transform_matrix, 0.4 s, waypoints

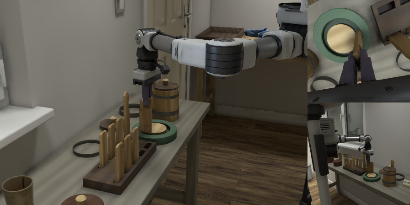R 705 115 154, 1 0 -100, 17 99 0, 8. Base. Camera 229 1261 613, 34 -87 -35, -93 -37 0
matrix: -0.985 0.171 0.008 0.705 0.171 0.985 0.001 0.115 -0.007 0.002 -1.000 0.154; gripper: 0.008
base: 0.000 0.000 0.000

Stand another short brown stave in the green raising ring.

matrix: -0.985 0.173 0.002 0.705 0.173 0.985 -0.008 0.115 -0.003 -0.007 -1.000 0.138; gripper: 0.000
base: -0.001 0.000 0.000
